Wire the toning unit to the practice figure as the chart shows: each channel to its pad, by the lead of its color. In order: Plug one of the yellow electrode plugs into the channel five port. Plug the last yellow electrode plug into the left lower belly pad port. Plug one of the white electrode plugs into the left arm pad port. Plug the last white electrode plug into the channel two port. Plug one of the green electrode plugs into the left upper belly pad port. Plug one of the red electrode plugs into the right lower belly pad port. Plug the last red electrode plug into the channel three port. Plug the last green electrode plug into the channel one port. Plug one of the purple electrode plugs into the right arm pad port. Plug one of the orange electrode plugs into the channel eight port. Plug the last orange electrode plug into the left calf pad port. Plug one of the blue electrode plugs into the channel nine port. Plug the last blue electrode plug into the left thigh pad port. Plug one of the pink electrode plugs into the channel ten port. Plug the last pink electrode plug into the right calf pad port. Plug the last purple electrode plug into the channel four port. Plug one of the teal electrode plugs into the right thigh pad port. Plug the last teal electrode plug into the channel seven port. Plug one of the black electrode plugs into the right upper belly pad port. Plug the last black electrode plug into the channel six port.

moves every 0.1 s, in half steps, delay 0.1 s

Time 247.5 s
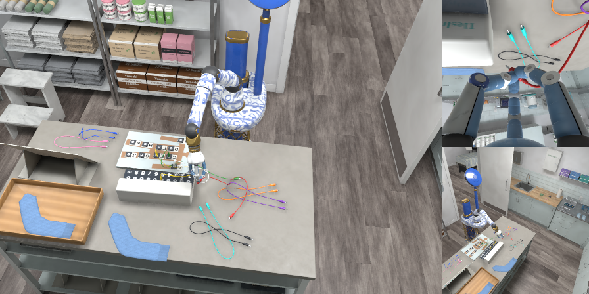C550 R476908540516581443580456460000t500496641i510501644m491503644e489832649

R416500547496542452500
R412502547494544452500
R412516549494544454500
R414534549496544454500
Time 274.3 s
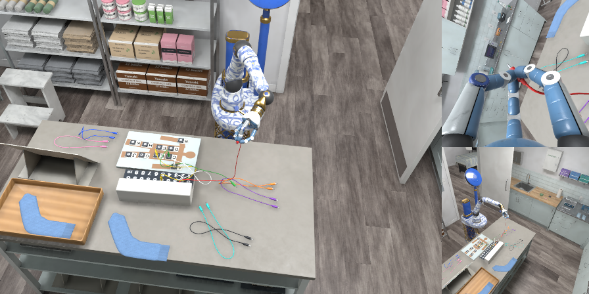C550 R528841547450530419515595526001t500495643i510501644m490502644e531810673

hold
hold
hold
hold
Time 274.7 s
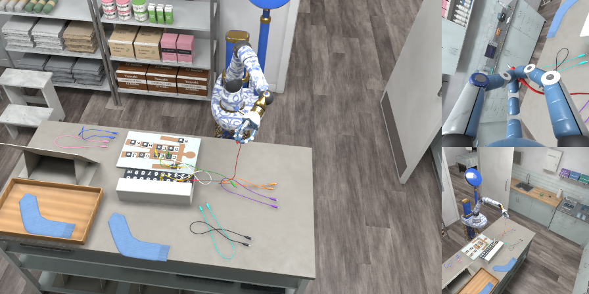C550 R528841547450530419515595526001t500495643i510501644m490502644e531810673

hold
hold
hold
hold
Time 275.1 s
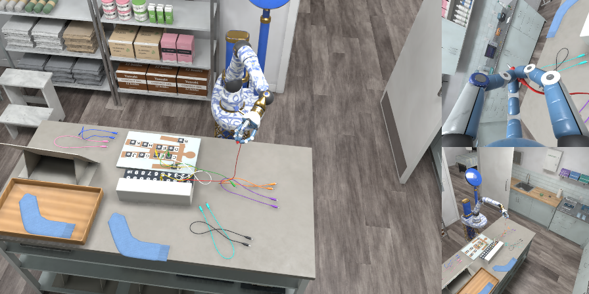C550 R528841547450530419515595526001t500495643i510501644m490502644e531810673

hold
hold
hold
hold
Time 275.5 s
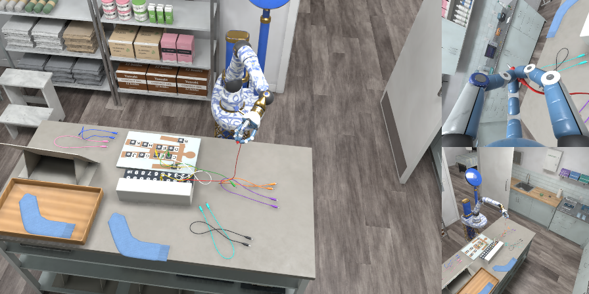C550 R528841547450530419515595526001t500495643i510501644m490502644e531810673

hold
hold
hold
hold
